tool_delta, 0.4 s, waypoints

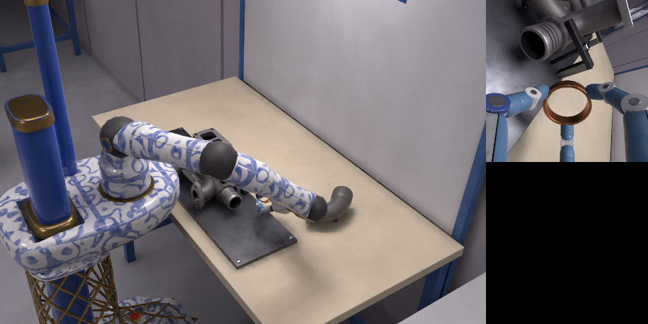R 89 1131 1423, -48 42 77, 61 -47 64, 53, tips 0 -33 146, 29 17 146, -31 18 146. Base. Camera 1231, 1 58 81, 100 -2 0

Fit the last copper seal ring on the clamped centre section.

R513437500484529500485t500523491i470483485m531482485
